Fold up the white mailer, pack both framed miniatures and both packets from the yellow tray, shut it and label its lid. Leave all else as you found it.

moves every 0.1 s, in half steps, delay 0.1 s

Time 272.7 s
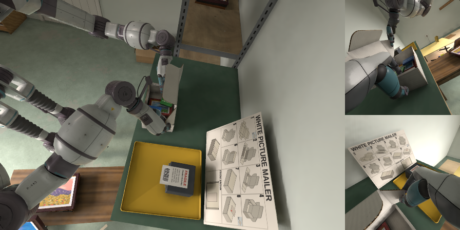C559 R513671340547580538543516411000t520552652i525568655m509555579e406650256 L508699409506594466492535593020t521470653i522413654m509447592e410681500

R504500540516530515500
R508504536518532511500
R510506532517530506500e525518545
R509506522511518503500
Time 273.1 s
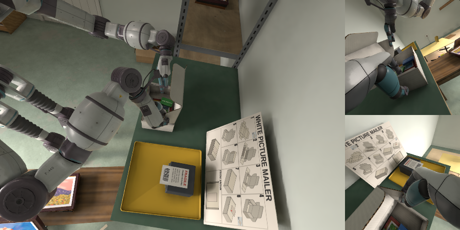C559 R512669346549579536521530407000t521551653i525568655m509555579e414654267 L508699409506594466492535593020t521470653i522413654m509447592e410681500

R509506513506506503500
hold
hold
R508504509497490497500t503513495i502487495
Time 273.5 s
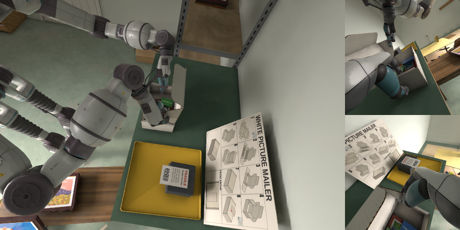C559 R513670347550579536514533407000t521550653i525568655m509555579e416655271 L508699409506594466492535593020t521470653i522413654m509446592e410681500

R507500513496484493500t501505499i501496499
R507498513496480493500t500500499i500501500
R508500515495478491500t500500499
R508504515491474490500t500500499
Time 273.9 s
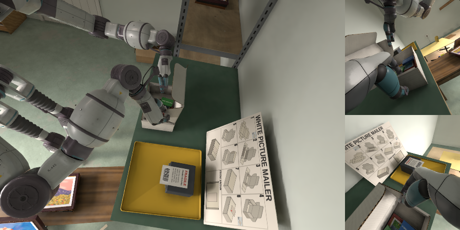C559 R513668349550578538525529408000t521548653i524571655m509555579e415654269 L508699410506594466492535593020t521470653i522413654m509447592e410681500

R505508517491468487500t500499500i500499499e483490470
R505508517489466485500t500498500i500501499
R505510514489464485500t499492500i499504499m500499503
R506510516489464485500t499488500i499508499m500500505
